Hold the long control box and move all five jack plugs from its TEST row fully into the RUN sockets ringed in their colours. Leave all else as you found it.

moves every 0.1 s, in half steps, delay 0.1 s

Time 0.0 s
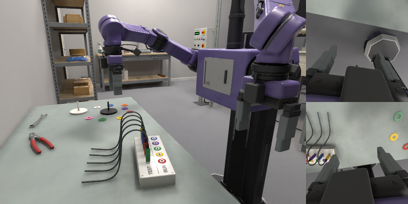C516 R465541429500600500467500594094e506494501 L557550347500600500467500594094e587454414

hold
R500496500 L500496500
R500486500e500486500 L500486500e500486500
R500470500e500470500 L500470500e500470500
R500452500e500454500 L500452500e500454502
R502436500e502444498 L500436500e504446504
R502432500e504440498 L500432500e504444504
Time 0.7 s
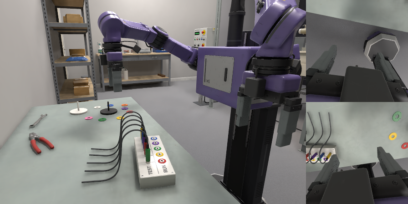C516 R464535429500600500467500594094e507488501 L557543347500600500467500594094e587449415

R500436500e502442498 L500436500e504444502
R500442500e500444500 L500442500e502444502
R500444500e500444500 L500444500e500444500
R500446500e500444500 L500446502e500444500
R500446502e500444500 L500446502e500444500
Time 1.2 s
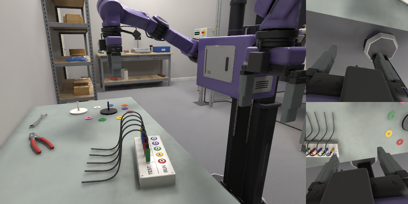C516 R465523429500600500467500594094e507477501 L557531347500600500467500594094e587438415

R500444500e500444500 L500446502e500444500
R500444500e500444500 L500444500e500444500
R500444500e500444500 L500444500e500444500
R500448500e498446502 L500448500e498444498
R500458500e496450504 L500458500e494446494
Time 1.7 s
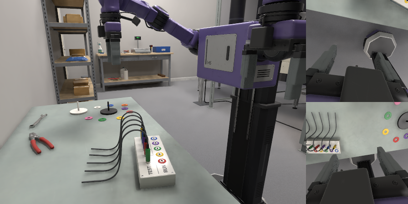C516 R465512429500600500467500594094e507466501 L557520347500600500467500594094e587427415

hold
hold
hold
hold
hold
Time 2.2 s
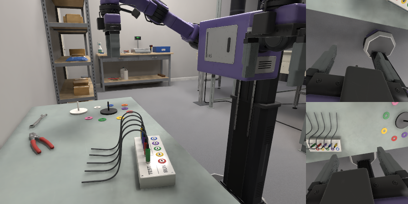C516 R465509428500600500467500594094e506462501 L557518347500600500467500594094e587422414

R506508496496496506500 L494504504500502502496
R512520488492490512500 L482512509500504506489
R521536479485482519500 L467522517498508510500
R527548473481478525500 L457530520498510512493
R533556467477474529500 L449536524497512514500
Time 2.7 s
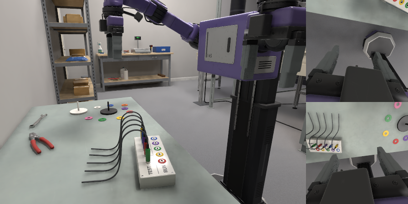C516 R467514426491599494460502591094e504462507 L553520349496600499470499595076e587422414

R537558463475472531500 L443540526497512516493
R542560460473470531500 L441542528497514516500
R544560460473470531500 L439544530497514516493
R544560460475470531500 L439542530497514516500
R544560462475470531500 L439542530497512518492
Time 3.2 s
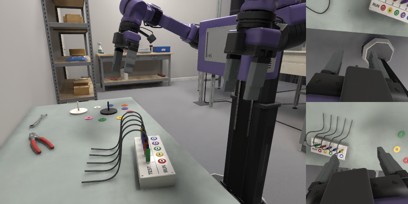C516 R474526418473593474442506581094e500465515 L542529354486599499479498598062e586422410

R544562462475470531500 L439542530497512518500
R544560460475470529500 L441544530497514518493e487508467
R546560460475470529500 L439542530497514516500e485510463
R544560462475472531500 L439542530497514516493e484510459
R544562462475472531500 L439542530497512516500e486512453
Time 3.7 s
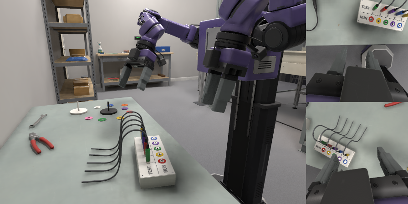C516 R482538411462580453426504567094e497470517 L529537360475597499488498599040e583424403

R541564464475470531500 L439542528497512518493e486516449
R539566468475470531500 L439542528497514518500
R533568471475470531500 L441542528497514516493
R527568479475470531500 L443538528497514516500
R521564483475470531500e488590512 L449534526497512516496
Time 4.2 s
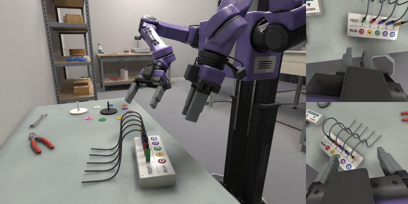C516 R489550405458564435415498552094e495481515 L519545365466594500496499600026e580428393

R512552488477474527500e489586518 L459526520497510516500
R508540494481480521500e493574520 L469518515500508512500e503516462
R504522498487488516500 L482510507500506508500e503512464
Le503506478
L498502502
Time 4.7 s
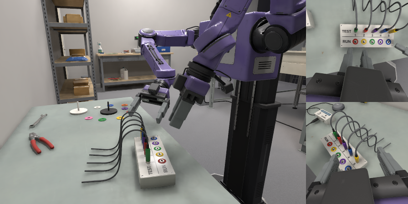C516 R491558403460547422409489540094e494494518 L512550368458591501503500600022e580431385

R500502500
hold
hold
hold
hold
R489518478 L488506498
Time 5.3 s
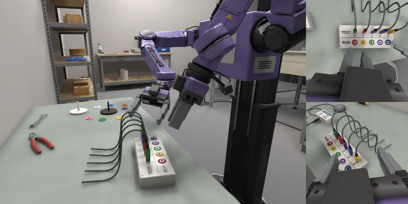C516 R491559403460547421409489540094e494494518 L512550368458591501503500600022e580431384

R478536457500498500500 L472514495
R468554439 L450528492
R465560435 L434540489
R474558451e520556457 L428548489
R485552473 L432554491
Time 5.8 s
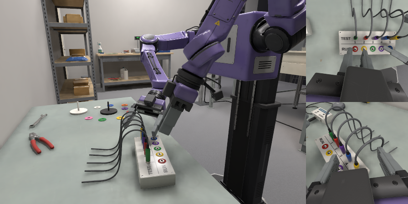C516 R486569392461547421409489539094e497502509 L501556367458591502503500600022e571437383

R494550492 L444558494
R500548498 L458560496
R500538500 L470556497
L478550495
L484536493
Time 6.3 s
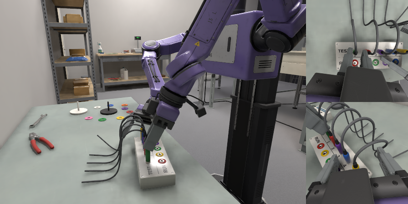C516 R485572391461544419409492540093e498509509 L494567366458591501503500600022e562447379

hold
hold
hold
hold
hold
hold
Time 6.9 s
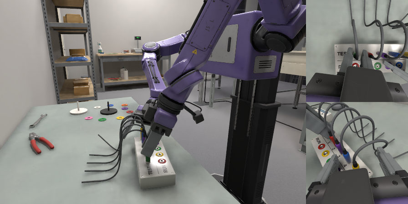C516 R486573391462544419408493540094e498510509 L494568366458591501503500600022e561449377

L494506496
L492506494
hold
hold
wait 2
L496504496500500500478
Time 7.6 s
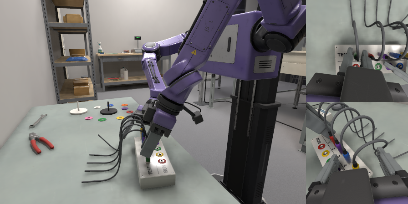C516 R486573391462544419408493540094e498510509 L493568366458591501503500600022e560449377

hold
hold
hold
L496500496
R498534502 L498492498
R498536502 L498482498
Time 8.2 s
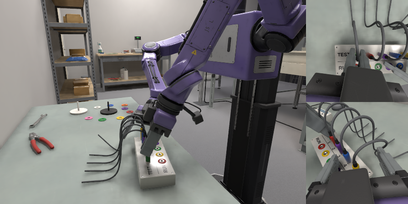C516 R486573391462544419408494540094e498510509 L493568366457590501503500600012e561449377

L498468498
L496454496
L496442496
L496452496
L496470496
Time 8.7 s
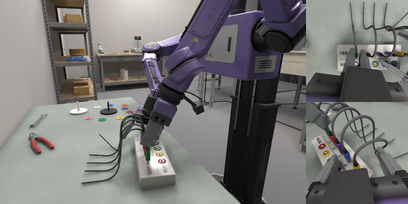C516 R486573391462543418408494540094e498510509 L493559366457590501503500600003e563443382

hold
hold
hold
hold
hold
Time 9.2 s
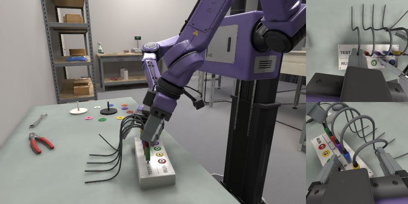C516 R486573391462543418408494540094e498510509 L493558366458591501503500600003e563442383

L496496496500500500519
hold
L498500498
hold
hold
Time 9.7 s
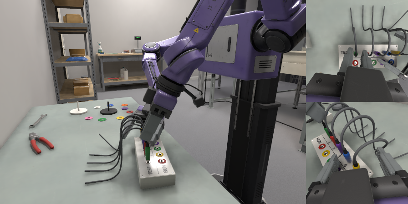C516 R486573391462543418408494540094e498510509 L493557366457590501503501600022e564441383

L496522496
L496540496
L496558496
L494566496
L496558498
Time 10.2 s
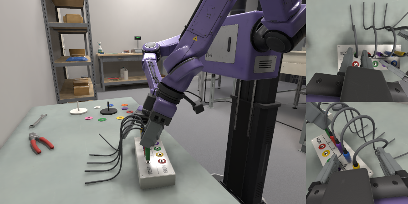C516 R486573391462543418408494540094e498510509 L493565366458591501503500600022e562446380

L496542498
L496526498
hold
hold
L496506496
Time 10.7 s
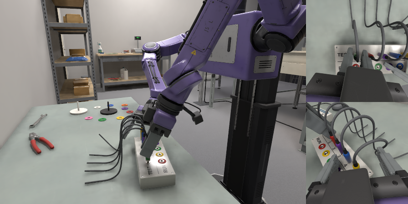C516 R486573391462543418408494540094e498510509 L493569366457590501503500600022e560449377

hold
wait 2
L496504496502500500478
hold
hold
L496506496500500498500
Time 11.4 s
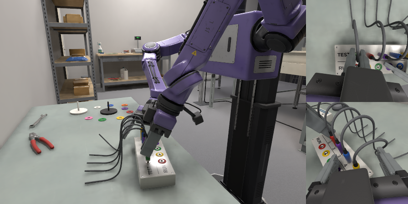C516 R486573391462543418408494540094e498510509 L493569366457590501503500600012e561450376

hold
L496500498
L496494496
L496484496
L496476496
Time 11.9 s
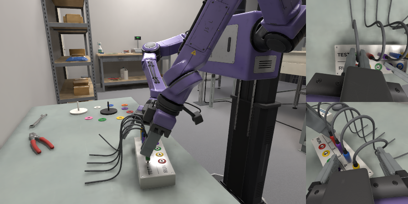C516 R486573391462544418408494539094e498510509 L493568366458591501503500600012e561449377

L496472496
hold
hold
hold
hold
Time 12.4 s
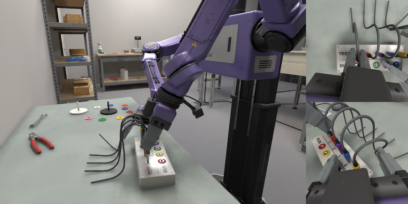C516 R486573391462543418408494540094e498510509 L493564366458591501503500600012e562446379

hold
hold
L496506496
L496508496
hold
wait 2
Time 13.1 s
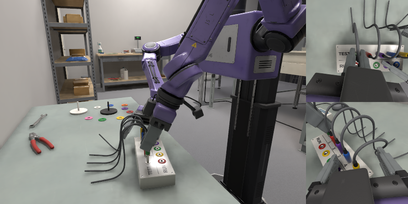C516 R486573391462543418408494540094e498510509 L493565366458591501503500600012e561447379

L496482496e503484520
L494454496e511466536
L488418494e518448559
R496530502 L482392495e521440573
R496504502 L476376497e527440581
R496480506 L472374505e527446581
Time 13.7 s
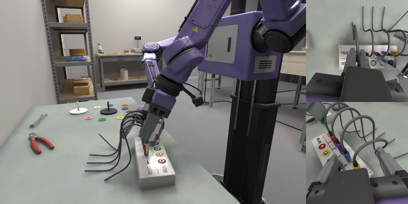C516 R486573391462544419408494540094e498509509 L491549365457590501503500600012e565438389

R493474522 L465400523e515462577
R493476536 L462430547e501478568
R495502536 L467466571e492488562
R495528526 L481494583e492494552
R498532510 L507526570e499494528
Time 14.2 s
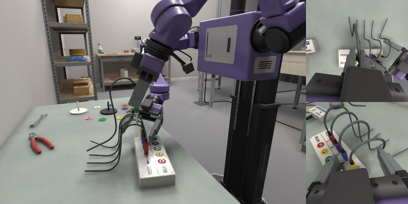C516 R485571396461547421409489539094e496505512 L485535374458591501503500600012e566433403

L536548549e508494498
R500514500 L569554535e525488477
L585554527e536486461
L575564521e524498449
L553576514
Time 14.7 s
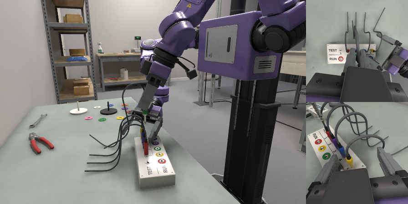C516 R485572396461546420409490539094e496506513 L497545382457590501503500600012e570431400

L530586507
L512584502
L504568500
L500548500
L500534500
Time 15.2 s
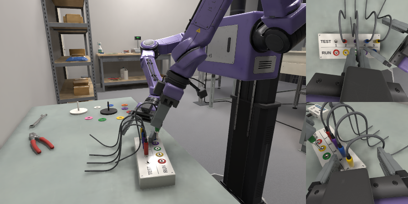C516 R485572396461546420409491539094e496506513 L500559383458591501503500600012e566438388

L498528500
L498536498
L498544498
L500552498
L500552498
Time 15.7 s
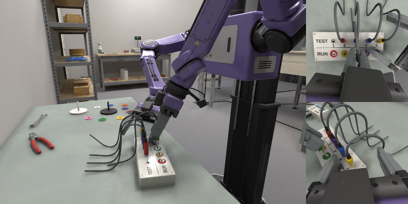C516 R485572397461546420409491539094e496507513 L500565384458591502503500600012e563443382

R498514500 L500548498
L500544498
L500530496
L500510498
L500506496
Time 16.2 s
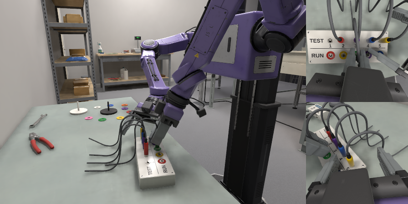C516 R485572397461546420409491539094e496507513 L500570384457590501503500600012e562447378

hold
hold
hold
L500506498500500498510
hold
hold
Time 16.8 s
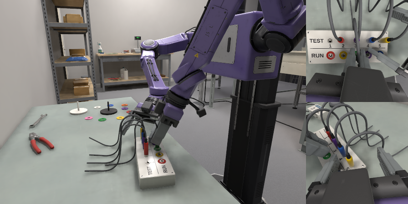C516 R485572397461546420408491539094e496507513 L500571384457590501503500600022e562447378

L498502498
L500496500
L508474500
L520448501
R500526502 L530416501
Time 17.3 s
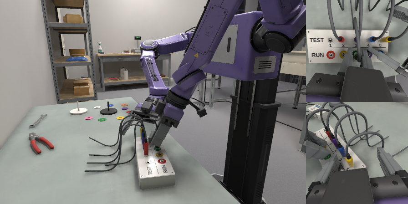C516 R485572396461546420408491539094e496507513 L501569384457590501503500600022e564444380

R500536502 L540398500
R500538502 L539406486
L529430467
L508468450
L480502445
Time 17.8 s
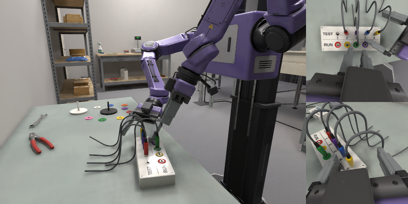C516 R485572397461544419409493540093e497509514 L508552382457590501503500600022e576431388

L446532454
L419554465
L415572477
L425582483
L444582488
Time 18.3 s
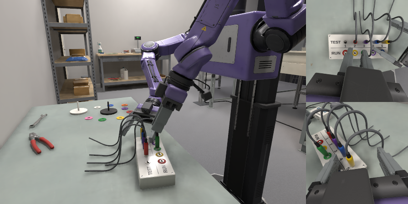C516 R485573397462544418408494539094e497509514 L498559375458591501503500600022e564441384

L462572491
L476550493
hold
L492514496
hold
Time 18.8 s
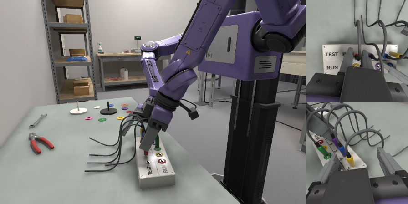C516 R485573397462544418408494539094e497509514 L492569374458591501503500600022e559449381

hold
hold
L496504498500500500478
hold
hold
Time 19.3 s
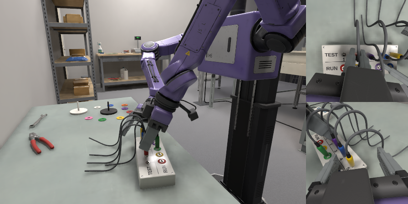C516 R485573397462544418408494539094e497509514 L492569374457590501503500600012e559449380

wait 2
L496498496
L496492496
L496482496
L496470496
L496454496500500500500e511464534
L496444496
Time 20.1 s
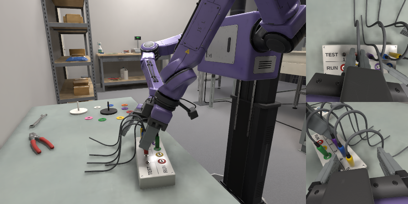C516 R485573396462544418408494539093e497509514 L492566374458591502503500600012e559446383

L496456496
L498478496
hold
hold
hold
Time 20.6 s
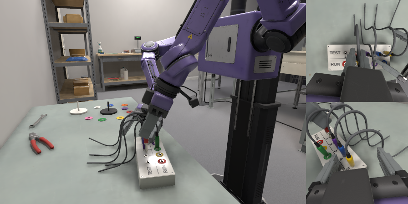C516 R485573396462544418408494539093e497509514 L492560374457590501503500600012e561442387

L517502481
L537500463
L554500454
L558500458
L541506472
